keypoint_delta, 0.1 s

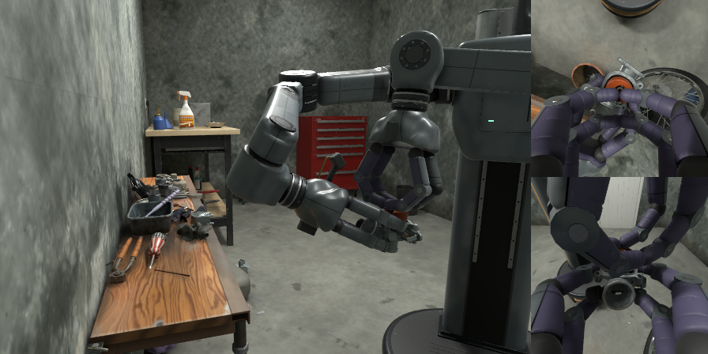R 216 217 615, 89 43 14, 19 -8 -98, 53, tips 22 -36 175, 22 36 175, -22 11 174, -22 -16 174. L 226 175 608, -12 99 -3, 66 5 -75, 0, tips 22 9 156, 22 -10 157, -22 -7 155, -22 7 155. Camera 337, 0 18 98, 100 0 0

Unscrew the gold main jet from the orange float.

R501499500503498486498501515t499525492i506468489m505487495r501508498 L508501495500501508498500490t500487491i500521486m500517489r500483489
